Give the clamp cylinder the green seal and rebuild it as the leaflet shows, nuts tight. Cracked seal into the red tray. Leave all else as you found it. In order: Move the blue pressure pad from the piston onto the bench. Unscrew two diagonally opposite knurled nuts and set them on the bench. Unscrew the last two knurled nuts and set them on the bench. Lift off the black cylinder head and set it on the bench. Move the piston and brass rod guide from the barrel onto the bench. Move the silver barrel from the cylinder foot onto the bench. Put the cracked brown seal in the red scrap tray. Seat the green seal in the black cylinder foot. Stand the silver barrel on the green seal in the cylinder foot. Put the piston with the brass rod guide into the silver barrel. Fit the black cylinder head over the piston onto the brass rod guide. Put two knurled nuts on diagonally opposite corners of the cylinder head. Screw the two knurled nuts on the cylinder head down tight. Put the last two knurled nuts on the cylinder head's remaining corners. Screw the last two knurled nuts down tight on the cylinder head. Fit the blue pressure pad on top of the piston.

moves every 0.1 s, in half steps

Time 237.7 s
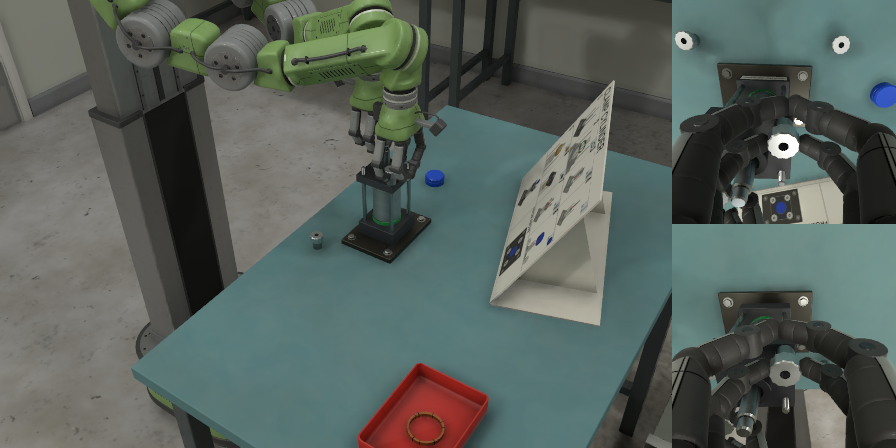C537 R519687533500600500434500425000t519492642i518503640m482519646r482482646e446636558 L509687561500600500566500575000t518508642i518497640m482482646r482518646e467647622

R482496491500610500500i500490495 L510498512500610500500i500510495
R481496495500610500500 L513498510500610500500
R482496499500612500500 L515498506500612500500
R481496502500612500500 L515498503499612498500
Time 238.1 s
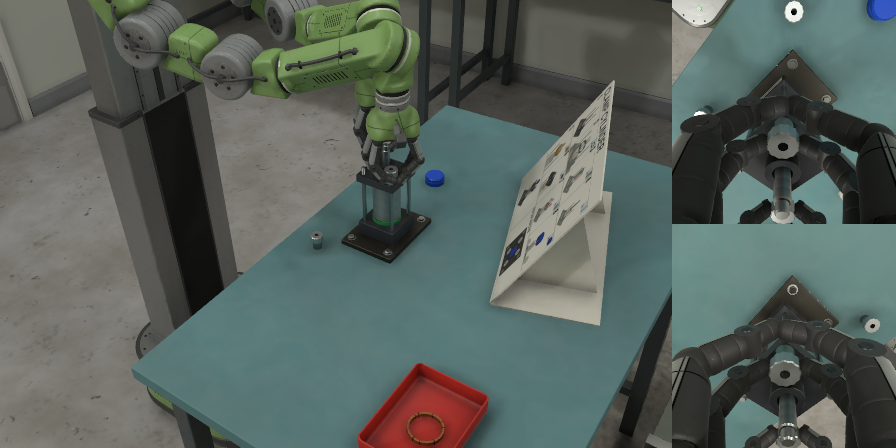C537 R515687531500600500400500497000t519492642i518503640m482519646r482482646e444641557 L511687562499600500600501503000t518508642i518497640m482482646r482518646e468643623

R482496507500610500500 L516498500499610498500i500510495
R483496511500610500500t500503499i500496499m500479492r500520492 L516496497499610498500t500497499i500504499m500521492r500479492
R487496513501604502500t500496502i500507504m500490497r500509497 L513498494499604498500t500505503i500493504m500509498r500491498
R492496509501566502500t500491504i500515506m500499500r500500501 L509498498500566497500t500510504i500486506m500501500r500500501
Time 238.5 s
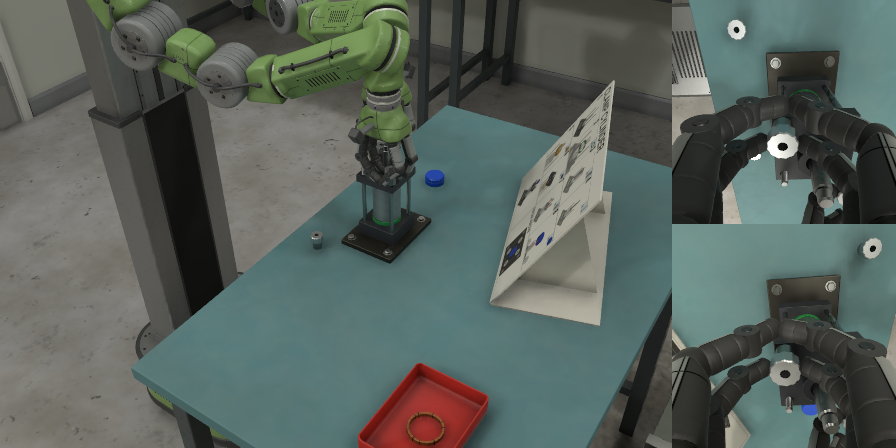C537 R512687532500600500428500569000t519490643i518504641m482519646r482482646e441645558 L514687561499600500572500430000t518509643i518495641m482481646r482518646e469638622

R497496505500524500500t500491504i500515506m500499501r500499501 L504498502500524497500i500486505m500501500r500501500
Rt500494502i500510503m500499500 Lm500501500
Rm500497500 Lt500502501r500499500
Rm500497499 Lr500498500
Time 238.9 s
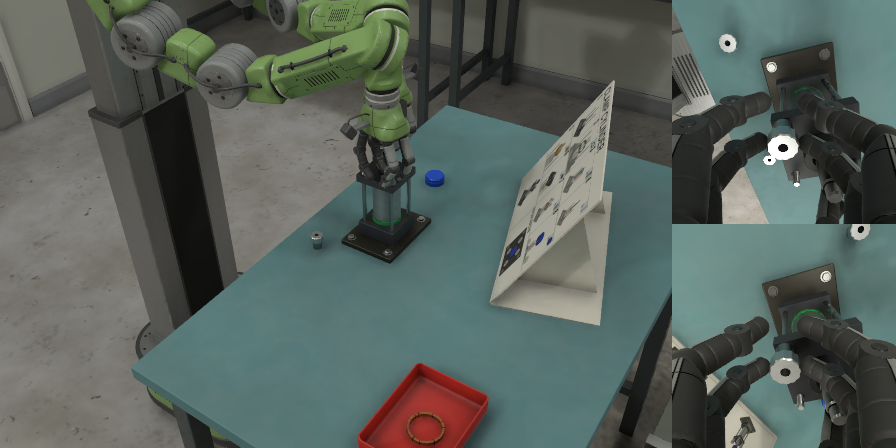C537 R512687533500600500436501577020t519482646i518518647m482521647r482480647e441645558 L515687561500600500564500423020t518518646i518482646m482480647r482520647e469638622

Rr500501499 Lm500503499
R503498500500476500500t500495500i500505500m500502499r500497499 L495498504500476500500t500505500i500495500m500498499r500503499
R507498497500432500500r500496499 L491498508500432500500
R512498493500400500500m500502499 L485498510498400501500m500498499r500503500
